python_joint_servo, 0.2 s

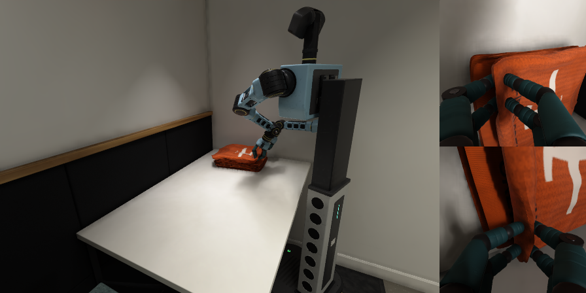R joints -7 24 -13 100 24 -58 -6, 465 -231 85, 46 18 -87, 81 31 49, 2, tips 18 7 126, 19 25 131, -19 24 130, -19 5 127. L joints 69 -11 -124 78 -131 78 137, 391 -44 99, 43 23 -87, 77 41 49, 2, tips 19 -6 127, 19 -23 130, -19 -22 130, -19 -5 127. Torso joints 879. Base. Camera -487 991 606, 73 -61 -31, -65 -76 -3
right.servo_j([-0.117, 0.418, -0.226, 1.751, 0.425, -1.020, -0.101])
right.gripper.move(0.002)
right.move_thumb(0.018, 0.007, 0.126)
right.move_index(0.019, 0.025, 0.131)
right.move_middle(-0.019, 0.024, 0.130)
right.move_ring(-0.019, 0.005, 0.127)
left.servo_j([1.197, -0.188, -2.161, 1.356, -2.280, 1.359, 2.388])
left.gripper.move(0.002)
left.move_thumb(0.019, -0.006, 0.127)
left.move_index(0.019, -0.023, 0.130)
left.move_middle(-0.019, -0.022, 0.130)
left.move_ring(-0.019, -0.005, 0.127)
torso.move(0.879)
base.move(0.000, 0.000, 0.000)

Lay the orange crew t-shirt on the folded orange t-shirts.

right.servo_j([-0.130, 0.406, -0.211, 1.753, 0.420, -1.021, -0.114])
right.gripper.move(0.000)
right.move_thumb(0.019, 0.029, 0.109)
right.move_index(0.019, -0.020, 0.103)
right.move_middle(-0.019, -0.020, 0.102)
right.move_ring(-0.019, 0.037, 0.094)
left.servo_j([1.190, -0.194, -2.164, 1.351, -2.282, 1.360, 2.390])
left.gripper.move(0.000)
left.move_thumb(0.018, -0.029, 0.107)
left.move_index(0.019, 0.021, 0.103)
left.move_middle(-0.019, 0.021, 0.102)
left.move_ring(-0.019, -0.038, 0.093)
